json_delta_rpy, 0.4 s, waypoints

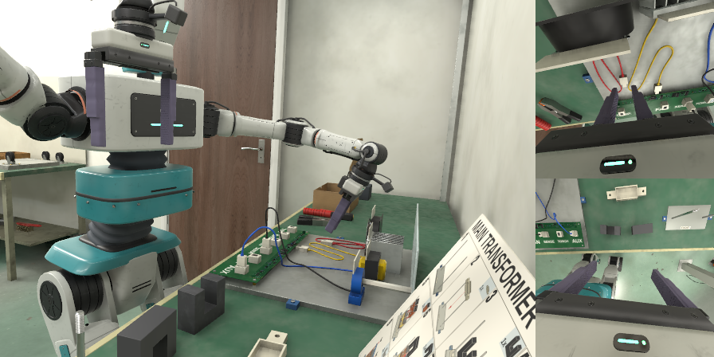R 304 -215 330, 0 0 -100, 0 -100 0, 128. L 424 416 61, -41 -5 -91, 13 -99 0, 32. Base. Camera 830 -628 364, -52 84 -15, 85 53 4

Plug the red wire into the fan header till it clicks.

{"right": {"position": {"x": 0.1, "y": 0.0, "z": 0.0}}, "left": {"position": {"x": 0.4, "y": 0.2, "z": -39.6}}, "base": {"forward": -0.2, "left": 0.0, "turn_left": 0.0}}
